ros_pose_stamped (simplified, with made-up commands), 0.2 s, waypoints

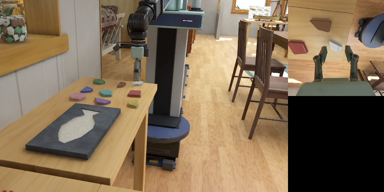R 560 -47 38, 0 1 -100, -99 -13 0, 54. Camera 1594 184 357, -92 -17 -36, -20 98 4
pose: {position: {x: 0.5597, y: -0.0466, z: 0.0384}, orientation: {x: -0.753, y: 0.658, z: 0.002, w: 0.002}}
gripper: {position: 0.0544}

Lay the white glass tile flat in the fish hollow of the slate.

pose: {position: {x: 0.5597, y: -0.0466, z: 0.0294}, orientation: {x: -0.753, y: 0.658, z: 0.002, w: 0.002}}
gripper: {position: 0.0549}
